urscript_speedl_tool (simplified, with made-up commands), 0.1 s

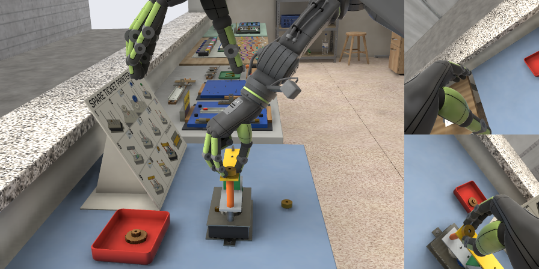R 43 361 829, 1 100 0, -97 1 -25, 17, tips 14 31 124, 24 61 126, 6 63 125, -10 43 56, -22 42 51. L -20 104 553, 0 100 0, 100 0 -5, 96, tips 15 12 123, 21 -106 124, 4 -106 125, -13 -107 122, -28 -104 102. Base. Camera 513, -1 33 94, 100 3 0

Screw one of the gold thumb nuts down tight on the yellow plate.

right: speedl(in_tool([-0.001, -0.003, 0.000, 0.00, 0.06, 1.74]), a=5)
right: rq_move(251)
right: set_thumb([0.000, 0.000, 0.000])
right: set_index([0.000, 0.000, 0.000])
right: set_middle([0.000, 0.000, 0.000])
right: set_ring([0.000, 0.000, 0.000])
right: set_little([0.000, 0.000, 0.000])
left: speedl(in_tool([0.000, 0.000, 0.000, 0.00, 0.00, 0.00]), a=5)
left: rq_move(0)
left: set_thumb([0.000, 0.000, 0.000])
left: set_index([0.000, 0.000, 0.000])
left: set_middle([0.000, 0.000, 0.000])
left: set_ring([0.000, 0.000, 0.000])
left: set_little([0.000, 0.000, 0.000])
set_base([0.000, 0.000, 0.00])
